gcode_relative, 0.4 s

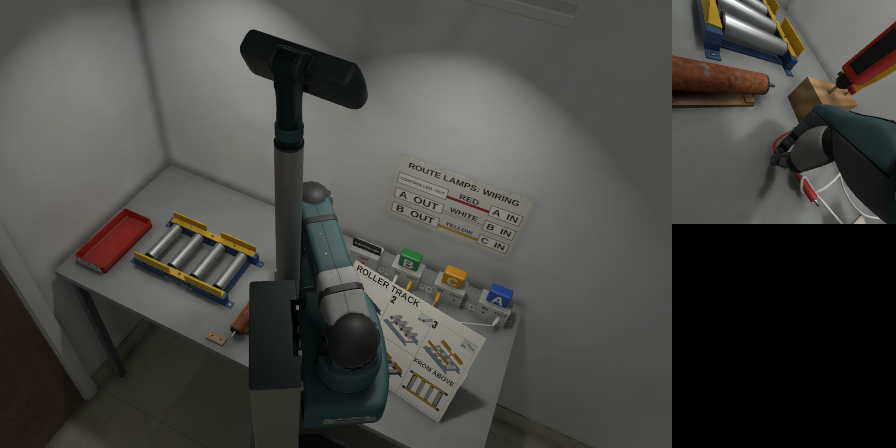R -30 397 18, -3 -10 -99, -12 99 -9, 0, tips 15 39 125, 16 52 126, 7 45 63. Base. Camera -94 -544 1473, 12 67 -73, 99 -10 7

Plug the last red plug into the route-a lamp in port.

G91 G1 X-15.8 Y-1.6 Z-2.0 A2.3 B0.8 C1.6 S0.3
